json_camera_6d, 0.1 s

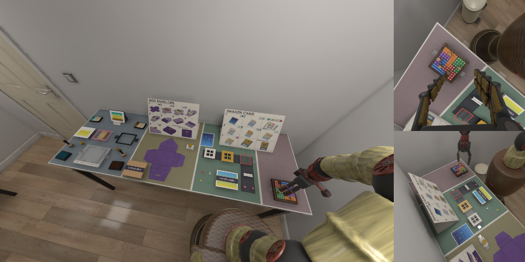R 517 314 736, 0 61 79, -86 41 -31, 80. Base. Camera 922, 0 -62 -78
{"arm": {"position": [0.517, 0.314, 0.736], "rotation": [0.515, 0.676, -0.527, -0.857, 0.407, -0.314], "gripper": 0.080}, "base": [0.000, 0.000, 0.000]}

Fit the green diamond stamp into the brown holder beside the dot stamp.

{"done": true}
